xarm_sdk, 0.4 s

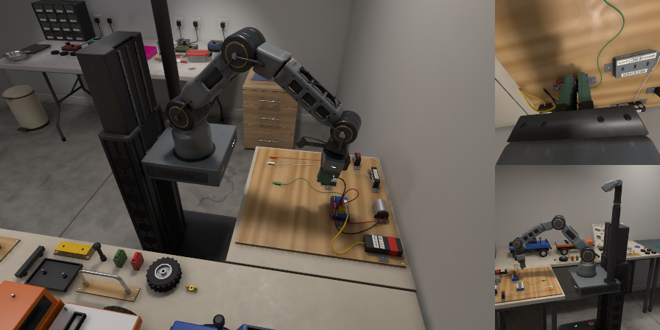R 529 -133 111, -15 3 -99, 4 100 2, 7. Base. Camera 428 -839 707, -15 76 -63, 98 19 -1
arm.set_servo_cartesian([528.6, -133.1, 110.8, 178.7, -8.5, 178.1])
arm.set_gripper_position(66)
base.move(0.0, 0.0, 0.0)

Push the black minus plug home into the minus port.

arm.set_servo_cartesian([554.6, -131.3, 106.4, 178.7, 8.7, 179.1])
arm.set_gripper_position(0)
